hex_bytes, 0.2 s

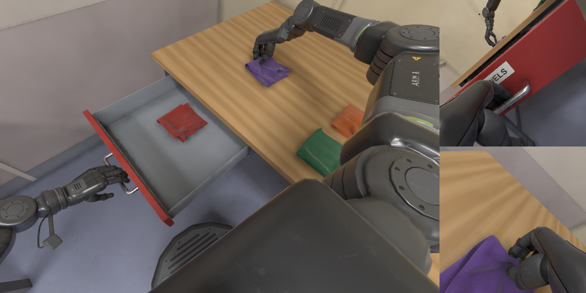R 194 464 662, 0 100 0, -75 1 66, 0, tips 17 43 122, 22 59 126, 4 58 125, -12 53 122, -27 54 109. L -288 609 184, 31 91 28, -67 42 -61, 56, tips 15 -11 124, 21 -82 126, 4 -82 125, -13 -83 122, -28 -85 109. Base. Head -34 54. Camera 1282, 6 87 50, 100 -7 0

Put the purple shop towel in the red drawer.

7FF7F07808327EF800FFF8008008007FD7ED7F780080080080080080080080080080080080080080080069C800800800800800800800800800800800800800800800800800800800800
